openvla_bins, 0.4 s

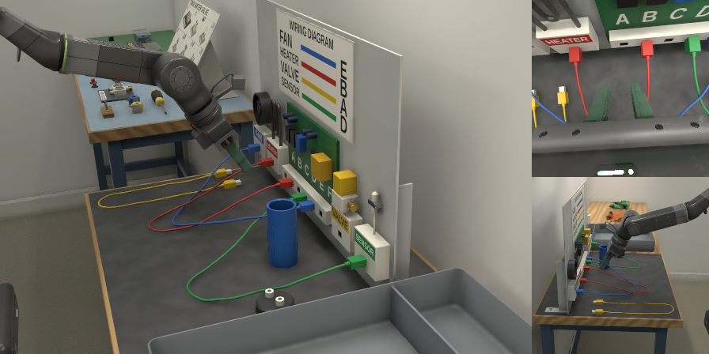R -46 -29 1355, 53 71 47, 31 36 -88, 29. Base. Camera 1470, -5 -92 -39

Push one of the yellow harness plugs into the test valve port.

89 109 185 127 127 127 67 128 128 128
